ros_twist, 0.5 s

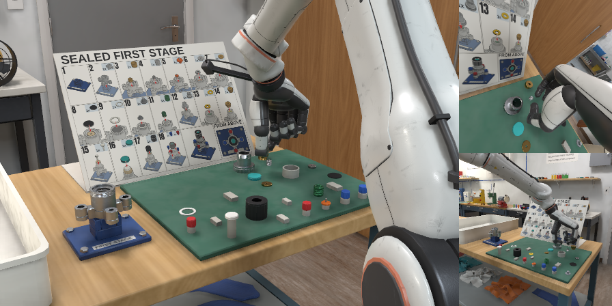R 690 -369 44, 0 1 -100, 49 -87 -1, 7, tips 24 46 154, 25 88 156, 8 61 105, -14 57 94, -30 56 84. Base. Camera -97 340 406, 75 -57 -32, -61 -79 0

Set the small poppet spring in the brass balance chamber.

twist: {linear: {x: 0.005, y: -0.036, z: -0.026}, angular: {x: 0.00, y: 0.00, z: 0.00}}
gripper: {position: 0.007}
thumb: {thumb_x: 0.000, thumb_y: 0.000, thumb_z: 0.000}
index: {index_x: 0.000, index_y: 0.000, index_z: 0.000}
middle: {middle_x: 0.000, middle_y: 0.000, middle_z: 0.000}
ring: {ring_x: 0.000, ring_y: 0.000, ring_z: 0.000}
little: {little_x: 0.000, little_y: 0.000, little_z: 0.000}
cmd_vel: {linear: {x: 0.000, y: 0.000}, angular: {z: 0.000}}
